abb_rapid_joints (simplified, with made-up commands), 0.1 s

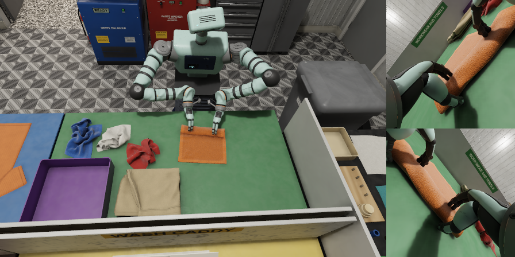R joints 81 43 -85 131 52 -118 140, 470 -52 822, 33 -2 -94, 94 10 33, 46, tips 12 11 104, 18 70 105, 3 70 105. L joints 109 53 -117 133 40 -86 145, 487 97 822, 30 -2 -95, -93 21 -30, 55, tips 12 -6 104, 18 -75 105, 3 -73 105. Torso joints 163. Base. Camera 1288 -92 1953, -58 4 -81, 0 100 5
T_ROB_R: MoveAbsJ [81.0,43.5,-85.2,130.5,52.5,-118.3,139.8], v10, fine, tool0;
T_ROB_R: g_MoveTo 46.2;
T_ROB_R: Set_thumb [12.2,10.7,104.3];
T_ROB_R: Set_index [18.1,69.5,105.4];
T_ROB_R: Set_middle [3.1,69.6,105.2];
T_ROB_L: MoveAbsJ [108.5,52.5,-116.7,132.5,39.7,-86.5,145.0], v10, fine, tool0;
T_ROB_L: g_MoveTo 55.5;
T_ROB_L: Set_thumb [11.5,-6.2,104.1];
T_ROB_L: Set_index [17.7,-75.2,105.3];
T_ROB_L: Set_middle [3.2,-73.3,105.0];
Set_torso [162.9];
Set_base [0.0,0.0,0.0];

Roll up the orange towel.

T_ROB_R: MoveAbsJ [81.1,43.5,-85.3,130.3,52.6,-118.0,139.6], v20, fine, tool0;
T_ROB_R: g_MoveTo 48.4;
T_ROB_R: Set_thumb [13.2,8.7,105.2];
T_ROB_R: Set_index [18.0,69.8,105.4];
T_ROB_R: Set_middle [3.1,68.6,105.2];
T_ROB_L: MoveAbsJ [108.3,52.3,-116.8,132.1,39.5,-86.2,144.9], v20, fine, tool0;
T_ROB_L: g_MoveTo 55.3;
T_ROB_L: Set_thumb [13.3,-6.1,104.9];
T_ROB_L: Set_index [17.7,-74.1,105.3];
T_ROB_L: Set_middle [3.2,-73.6,105.0];
